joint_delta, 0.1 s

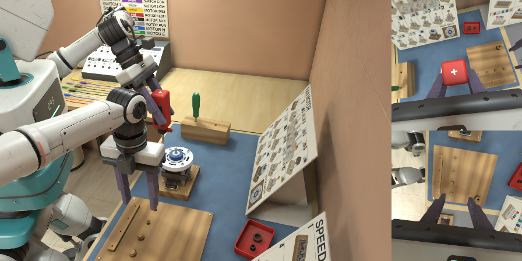R joints 139 50 -125 115 -61 83 -16, 390 -235 178, 0 0 -100, 94 -35 0, 60. L joints 119 21 -85 105 94 -83 63, 455 -17 279, 46 -21 -87, -42 -91 0, 42. Torso joints 286. Camera 482 -753 716, 7 83 -55, 100 -8 0

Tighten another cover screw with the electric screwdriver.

R500500500501499500501500 L496503499509500500503490
